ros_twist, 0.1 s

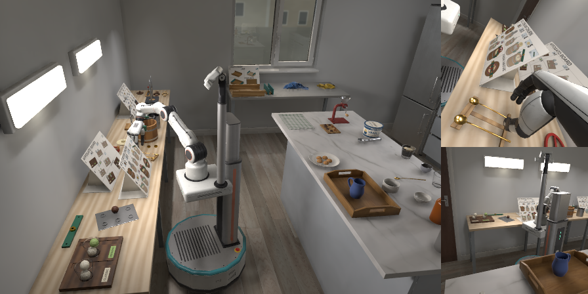R 387 -530 113, -1 4 -100, 61 80 3, 50, tips 21 30 176, 30 102 178, 6 102 178, -16 62 160, -25 46 102. Base. Camera 484 1684 1242, -29 -83 -47, -95 32 1

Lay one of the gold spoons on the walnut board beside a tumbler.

twist: {linear: {x: -0.006, y: 0.001, z: -0.105}, angular: {x: 0.02, y: 0.13, z: 0.22}}
gripper: {position: 0.050}
thumb: {thumb_x: 0.000, thumb_y: 0.000, thumb_z: 0.000}
index: {index_x: 0.000, index_y: 0.000, index_z: 0.000}
middle: {middle_x: 0.000, middle_y: 0.000, middle_z: 0.000}
ring: {ring_x: 0.000, ring_y: 0.000, ring_z: 0.000}
little: {little_x: 0.000, little_y: 0.000, little_z: 0.000}
cmd_vel: {linear: {x: 0.000, y: 0.000}, angular: {z: 0.00}}
